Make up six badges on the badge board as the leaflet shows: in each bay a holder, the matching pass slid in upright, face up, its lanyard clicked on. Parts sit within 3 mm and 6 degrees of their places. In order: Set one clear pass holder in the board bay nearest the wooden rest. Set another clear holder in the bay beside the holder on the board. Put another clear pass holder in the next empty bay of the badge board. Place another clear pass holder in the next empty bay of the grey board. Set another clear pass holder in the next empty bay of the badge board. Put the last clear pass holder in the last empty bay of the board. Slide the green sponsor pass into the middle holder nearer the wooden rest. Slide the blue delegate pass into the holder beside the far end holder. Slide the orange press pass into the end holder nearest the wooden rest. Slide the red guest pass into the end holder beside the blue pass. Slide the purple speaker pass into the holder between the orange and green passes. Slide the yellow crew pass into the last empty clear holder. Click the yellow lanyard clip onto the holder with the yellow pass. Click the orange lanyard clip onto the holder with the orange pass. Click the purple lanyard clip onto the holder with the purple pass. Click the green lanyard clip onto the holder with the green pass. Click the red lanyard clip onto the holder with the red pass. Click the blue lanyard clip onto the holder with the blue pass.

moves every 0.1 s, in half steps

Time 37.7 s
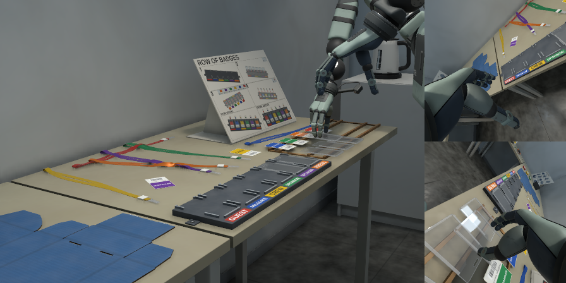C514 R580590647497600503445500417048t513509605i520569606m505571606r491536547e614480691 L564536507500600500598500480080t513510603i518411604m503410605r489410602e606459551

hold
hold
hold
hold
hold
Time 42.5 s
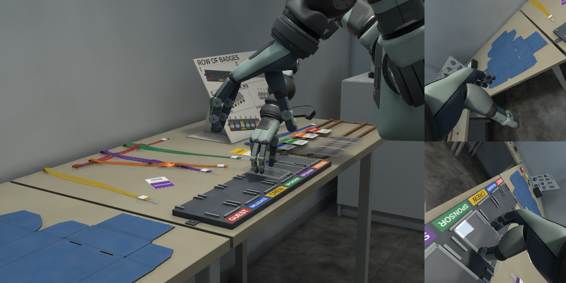C514 R531593572496600502444500417048t513509605i520569606m506571606r491536547e562483617 L513536432500600500598500479080t513510603i518411604m503410605r489410602e556459476

R502506506489500508500
R502508506490498507500
R502508503
hold
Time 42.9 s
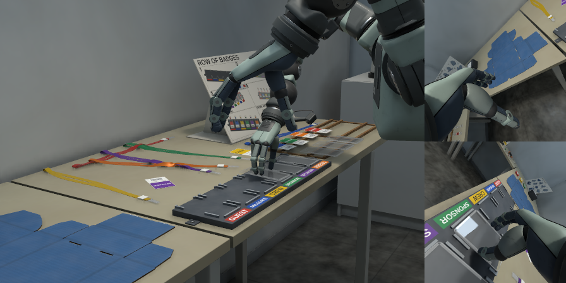C514 R531595573492600496445493417048t513509605i520569606m506571606r491536547e562487622 L513536432500600500598500479080t513510603i518411604m503410605r489410602e556459476

R504502499
R504502499505502496500
R503504498510502493500
R502502496
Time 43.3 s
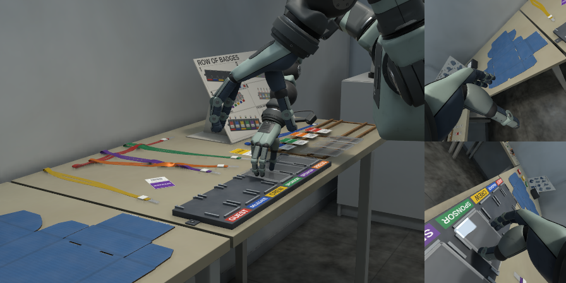C514 R531596573495600500444497417048t512509605i520569606m506571606r491536547e561486620 L513536432499600500598500479080t513510603i518411604m503410605r489410602e556459476

R502500496503500498500
hold
hold
hold
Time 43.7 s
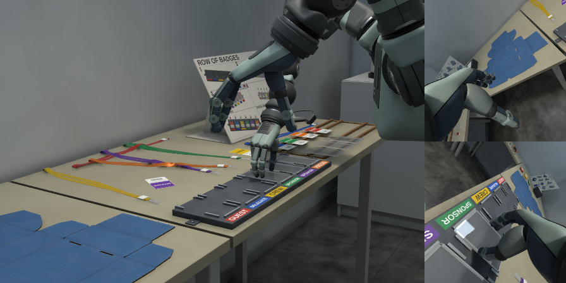C514 R531596572496600501444499417048t512509605i520569606m506571606r491536547e560485618 L513536432500600500598500479080t513510603i518411604m503410605r489410602e556459476

hold
Rt501509500
Rt501504500i500501500m500496499r500499502
Rt500496500i500507500m500504499r500498505
Rt500490500i500510500m500508500r500499506
Rt500489500i500509500m500509500r500498506
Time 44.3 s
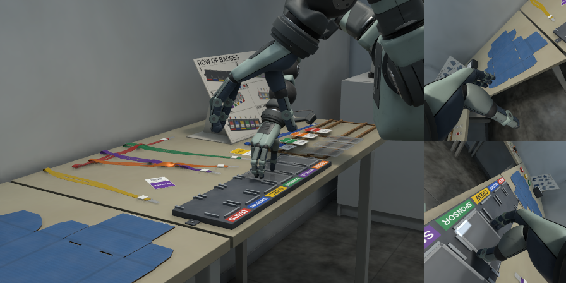C514 R531596572496600501444499417060t512504605i520577606m506576605r491535552e560485618 L513536432499600500598500479080t513510603i518411604m503410605r489410602e556459476

R503500500r500499504
Rr500499503
Rt500499500
hold
hold
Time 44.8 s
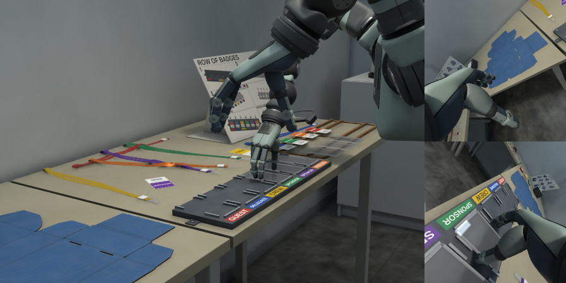C514 R531596572496600501444499417069t512498605i520579606m505580605r491534556e560485618 L513536432500600500598500479080t513510603i518411604m503410605r489410602e556459476

R512482516
R526466535
R540462557
R549470573
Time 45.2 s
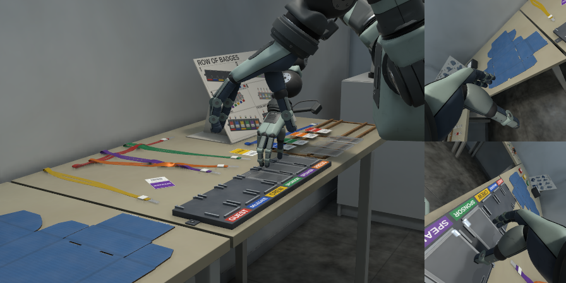C514 R537590581496600501444499417069t512498605i520579606m505580605r491534556e569481623 L513536432500600500598500479080t513510603i518411604m503410605r489410602e556459476

R552482584
R551490586499498498500
R557494587
R562498584500500497500
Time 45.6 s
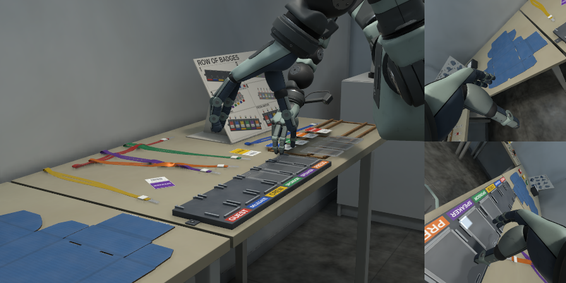C514 R549588599496600500444498417069t512498605i520579606m505580605r491534556e586478634 L513536432500600500598500479080t513510603i518411604m503410605r489410602e556459476

R568500579
R572500576e534486499
R569498576499500498500e498482484
R567498580e480490483
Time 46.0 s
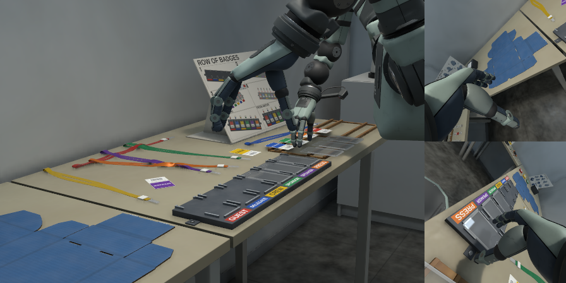C514 R563588616497600500444498417069t512498605i520579606m505580605r491534556e594475634 L514536432499600500598500479080t513510603i518411604m503410605r489410602e556459475

R565500581500500497500e482502493
R563500582e492510506
R565500584
R565500584
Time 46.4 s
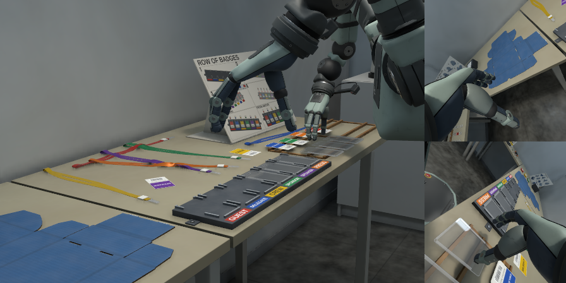C514 R576588634498600500444499417069t512498605i520579606m505580605r491534556e594476635 L513536432500600500598500479080t513510603i518411604m503410605r489410602e556459476

R562502581e520524527
R561500582500500497500e513528528
R561500582
R561502582
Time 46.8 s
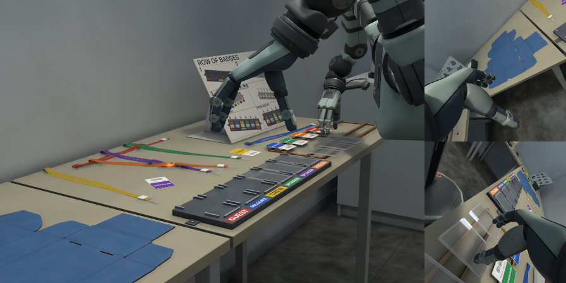C514 R589588651499600500444500417069t512498605i520579606m505580605r491534556e599482641 L513536432500600500598500479080t513510603i518411604m503410605r489410602e556459475

R561506579e535544534
R559510576e535550534
R547518560
R534522542
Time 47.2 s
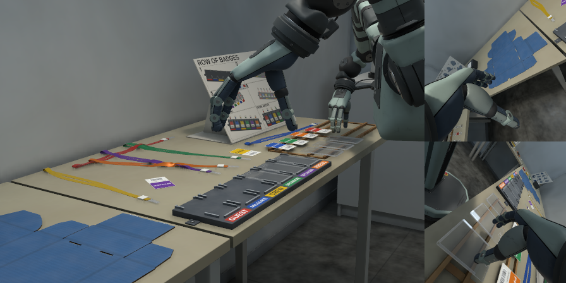C514 R600591666499600500444499417069t512498605i520579606m505580605r491534556e607491648 L514536433499600500598500479080t513510603i518411604m503410605r489410602e556460476

R518514521502500499500
hold
hold
R500498497500500500500
